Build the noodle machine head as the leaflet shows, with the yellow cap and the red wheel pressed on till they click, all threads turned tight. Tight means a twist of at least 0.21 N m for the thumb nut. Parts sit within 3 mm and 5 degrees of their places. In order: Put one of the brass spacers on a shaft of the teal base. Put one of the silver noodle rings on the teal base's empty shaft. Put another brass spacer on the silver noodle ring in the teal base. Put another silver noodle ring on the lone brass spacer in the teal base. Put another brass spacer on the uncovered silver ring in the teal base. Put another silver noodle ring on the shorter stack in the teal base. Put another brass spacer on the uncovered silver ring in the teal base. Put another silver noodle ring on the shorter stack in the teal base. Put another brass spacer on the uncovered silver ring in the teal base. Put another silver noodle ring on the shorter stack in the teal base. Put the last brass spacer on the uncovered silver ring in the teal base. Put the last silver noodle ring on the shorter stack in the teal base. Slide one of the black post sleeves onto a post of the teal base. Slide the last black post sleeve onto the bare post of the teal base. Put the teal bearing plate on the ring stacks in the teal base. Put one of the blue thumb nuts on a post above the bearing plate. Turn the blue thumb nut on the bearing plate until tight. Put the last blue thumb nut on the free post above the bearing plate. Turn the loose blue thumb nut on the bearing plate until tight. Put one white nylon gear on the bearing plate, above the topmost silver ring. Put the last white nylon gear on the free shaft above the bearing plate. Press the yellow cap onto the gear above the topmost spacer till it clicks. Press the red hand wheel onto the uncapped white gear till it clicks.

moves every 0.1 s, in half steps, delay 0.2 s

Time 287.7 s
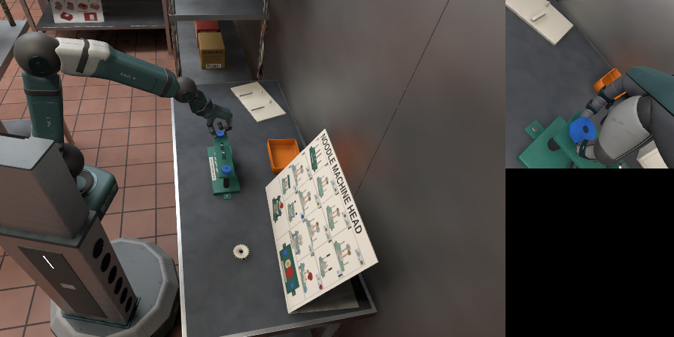C548 R486695469500600500593500537012t506528623i518565625m507544571e386605426

Rt511497501i497503500
Rt510494501i497507500
Rt507495500
Rt502497500i499503500
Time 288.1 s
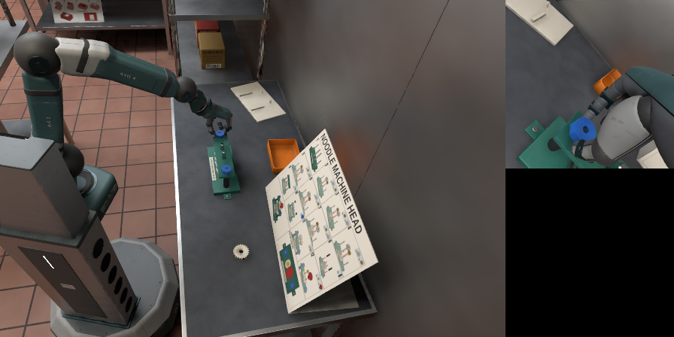C548 R486695469500600500593500537017t512524625i515568625m507544571e386605426

Rt499498500i500501500
Ri501500500
Rt500501500i501500500
Rt499501500i500501500m500500502
Ri500501500m499500504
hold
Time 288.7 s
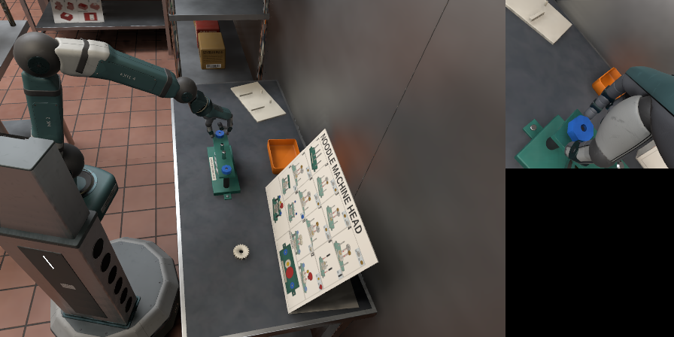C548 R486695468500600500593500536023t516520625i515572625m507544571e386605425

Rt500499500i501502501
Rt500491501i500511502m499499512
Rt500483502i503517502m499514535
Rt500474499i506525499m499545547
